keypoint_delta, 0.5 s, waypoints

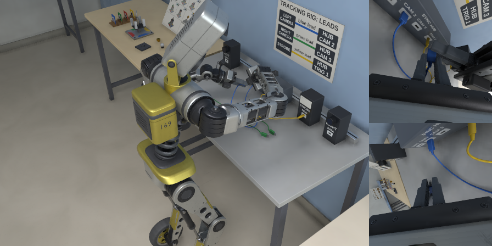R 265 1105 1639, -15 69 71, 37 71 -60, 9. L 235 1110 1629, 91 42 5, 36 -70 -61, 17. Base. Camera 1226, -4 64 77, 100 6 0

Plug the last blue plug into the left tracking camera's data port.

R499500499494490510505511492 L501500499498506507504494496
